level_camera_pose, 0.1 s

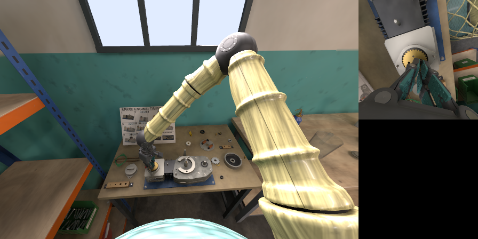R -176 650 399, -7 100 2, -49 -1 -87, 7. Camera 1576, 0 61 79, 100 0 0
R456662350493600502451499413007

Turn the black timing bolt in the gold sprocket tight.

R457662352496600505418499443000
